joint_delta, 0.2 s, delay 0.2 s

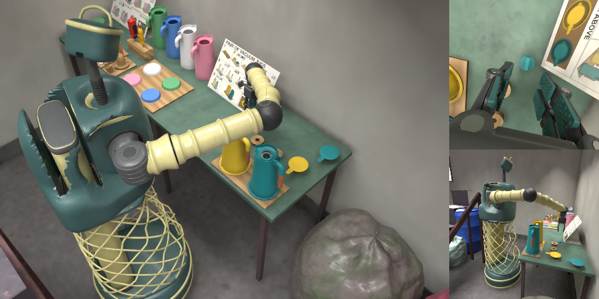R joints 97 10 69 83 -80 -71 -33, 775 135 151, 0 0 -100, 97 23 0, 44. Torso joints 697. Base. Camera -87 -1253 1665, 30 59 -75, 89 -46 -1

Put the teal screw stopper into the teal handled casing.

R454482478468464538429500 B500500500
